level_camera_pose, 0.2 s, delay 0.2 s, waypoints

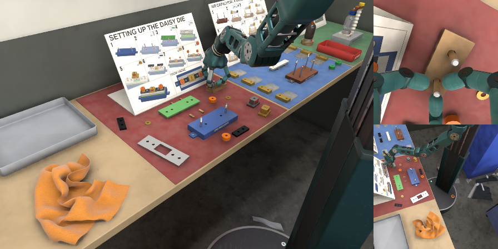R 131 631 1142, 0 100 0, 60 0 -80, 20, tips 0 -18 137, 16 9 137, -16 9 137. Base. Camera 656, 2 59 80, 100 -3 0
R533658535500600500560500420020t500500500i500500500m500500500 B500500500

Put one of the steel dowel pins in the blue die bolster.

R533658535500600500561500421009t500505500i495497500m505497500 B501500500
